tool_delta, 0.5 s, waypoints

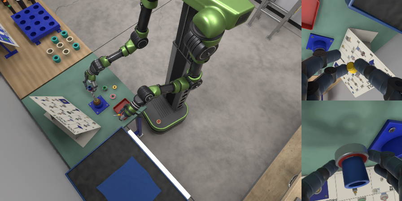R -442 1348 682, -18 81 -56, 88 -12 -46, 45, tips 0 -27 146, 12 29 147, -12 40 146. L -155 1126 389, -57 82 -2, -33 -26 -91, 12, tips 0 12 146, 12 -24 147, -12 -11 147. Base. Camera 2257, 2 92 40, 100 -3 0

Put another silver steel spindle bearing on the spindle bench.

R531489537501500500485t500511497i500483496m500500500 L500500500500500500488t500492497i500499500m500512496
